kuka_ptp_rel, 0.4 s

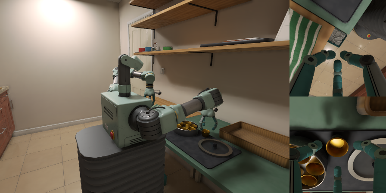R joints 103 7 -116 55 -94 94 -45, 624 -66 78, 0 0 -100, -51 -86 0, 74, tips 0 -45 147, 39 22 146, -39 23 146. L joints 140 58 -126 126 -96 100 -92, 364 295 180, 0 0 -100, -49 -87 0, 12, tips 0 14 147, 12 -7 147, -12 -7 147. Torso joints 261. Base. Camera -269 -699 546, 49 84 -24, 86 -51 1

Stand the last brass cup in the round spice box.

R: PTP_REL {A1 -0.30, A2 -0.01, A3 -0.03, A4 -0.05, A5 -0.05, A6 -0.30, A7 0.12}
R: GRIP(74.2)
L: GRIP(12.0)
